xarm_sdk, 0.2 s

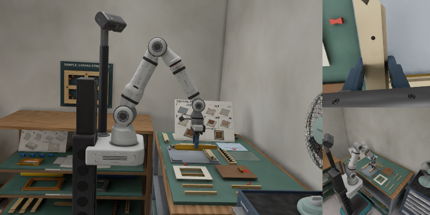R 449 -56 109, 0 0 -100, 0 100 0, 35. Base. Camera 115 -1639 567, 8 98 -16, 100 -8 5
arm.set_servo_cartesian([448.8, -56.1, 108.7, -179.9, 0.1, 179.9])
arm.set_gripper_position(270)
base.move(0.0, 0.0, 0.0)

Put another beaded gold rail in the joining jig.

arm.set_servo_cartesian([450.9, -60.1, 73.4, -180.1, 0.1, 180.0])
arm.set_gripper_position(161)
base.move(-0.2, 0.0, 0.0)
